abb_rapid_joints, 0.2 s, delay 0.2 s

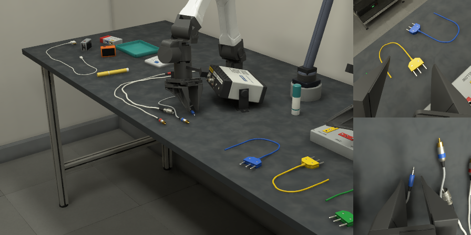R joints 19 12 119 36 80 109, 382 -114 822, 15 24 -96, 99 1 15, 31. L joints -58 -13 144 46 32 66, 292 361 916, 74 -42 -53, -65 -64 -40, 75. Camera 1372 1274 1544, -51 -76 -40, -82 57 -3
T_ROB_R: MoveAbsJ [18.9,12.0,119.2,36.0,79.8,108.6], vmax, fine, tool0;
T_ROB_R: g_MoveTo 30.6;
T_ROB_L: MoveAbsJ [-58.4,-13.4,144.3,45.7,31.9,65.7], vmax, fine, tool0;
T_ROB_L: g_MoveTo 75.0;

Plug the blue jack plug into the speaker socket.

T_ROB_R: MoveAbsJ [19.0,12.5,120.1,34.6,79.7,108.7], vmax, fine, tool0;
